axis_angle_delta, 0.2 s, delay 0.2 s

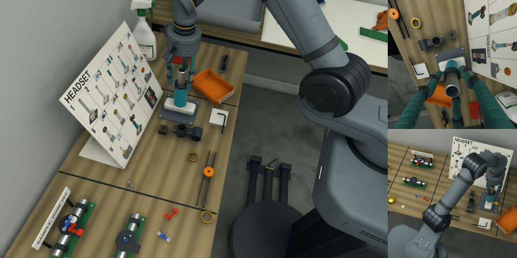R 614 -134 159, 0 -1 -100, 76 65 0, 57. Base. Camera 341 475 792, 19 -56 -81, -90 -42 8

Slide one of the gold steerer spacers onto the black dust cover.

position: -0.6 0.6 7.1; rotation: 0.01 0.49 -0.87 0.3
base: 0.0 0.0 0.0
